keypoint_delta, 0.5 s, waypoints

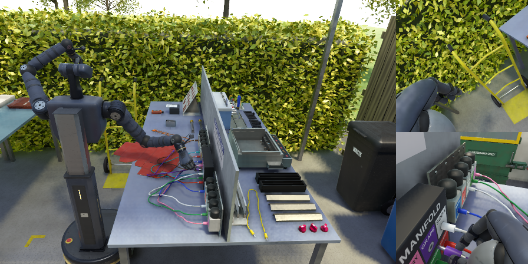R 18 954 1370, 56 83 3, 4 0 -100, 1, tips 19 36 124, 16 58 125, 6 45 62, -10 43 55, -22 42 50. L -888 493 1975, 0 100 0, 6 0 -100, 96, tips 15 12 123, 21 -106 124, 4 -106 125, -13 -107 122, -28 -104 102. Base. Camera 1081, 2 45 89, 100 -4 0

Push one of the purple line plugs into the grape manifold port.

R508502494498500508501500517t499515495i502484494m500500500r501500501l500500500 L500500500 B500500500
